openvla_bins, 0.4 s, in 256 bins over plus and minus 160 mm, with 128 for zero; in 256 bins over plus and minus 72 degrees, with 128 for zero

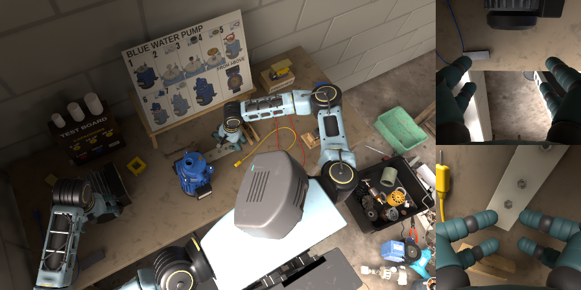R 43 -6 1335, -4 45 89, -85 -48 21, 20, tips 19 -18 109, 19 18 109, -19 18 109, -19 -18 109. L -352 210 984, -4 45 89, 88 -41 24, 86, tips 19 51 131, 19 -51 131, -19 -51 131, -19 51 132. Base. Camera 2009, 4 -45 -89

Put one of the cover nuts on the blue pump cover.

127 136 144 128 128 128 45 128 128 128 128 128 128 128 128 128 128 128 128 128 128 128 128 128 128 198 128 128 128 128 128 128 128 128 128 128 128 128 128 128 128
